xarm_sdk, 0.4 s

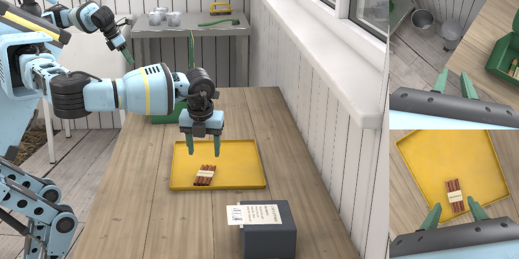R 409 -660 89, 15 16 -98, 73 -68 0, 62. L 537 155 144, 45 -8 -89, -18 -98 -1, 30. Base. Camera -194 -1694 669, 45 80 -40, 87 -50 -3
right.set_servo_cartesian([408.8, -660.0, 89.4, -180.0, -12.6, 47.1])
right.set_gripper_position(477)
left.set_servo_cartesian([536.9, 154.8, 143.6, -179.5, -27.0, -10.7])
left.set_gripper_position(235)
base.move(0.0, 0.0, 0.0)

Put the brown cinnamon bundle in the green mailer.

right.set_servo_cartesian([409.4, -660.5, 34.3, -180.1, -12.7, 47.1])
left.set_servo_cartesian([536.9, 154.9, 143.6, -179.5, -27.0, -10.7])
